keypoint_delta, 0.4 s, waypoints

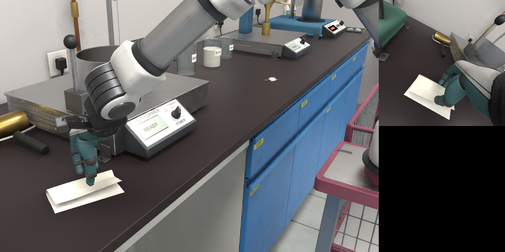R -203 403 673, -6 100 0, -52 -3 85, 33, tips 15 23 125, 21 71 126, 4 71 126, -12 71 122. Camera 1289, 0 41 91, 100 -1 0

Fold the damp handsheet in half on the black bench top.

R510501500501501490487498513t500493500i500507500m500507500r500507500
